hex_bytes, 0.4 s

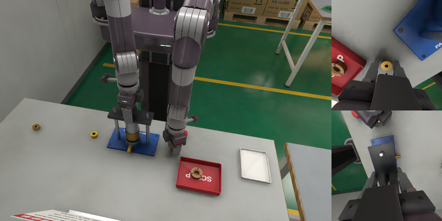R -98 599 566, 0 100 0, -18 1 -98, 56. L 68 760 533, 0 100 0, -37 0 93, 42. Base. Camera 1596, 3 71 70, 100 -5 0

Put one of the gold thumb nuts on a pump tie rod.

8018008078008008002098008037F87FF7E3801FFF800800800
